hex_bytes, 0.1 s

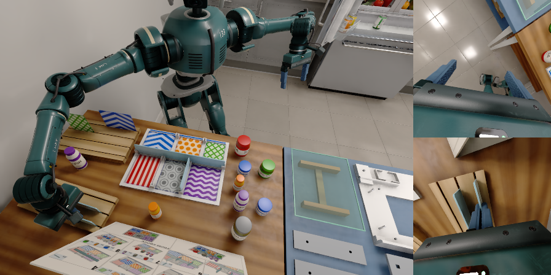R -380 662 197, 0 100 -1, -28 -1 -96, 2. L 391 526 733, 15 95 -26, -86 0 -51, 110. Base. Camera 710, 3 78 62, 100 -3 0

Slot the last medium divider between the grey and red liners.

7FD8017DB800800800FFB800800800800800800000800800800
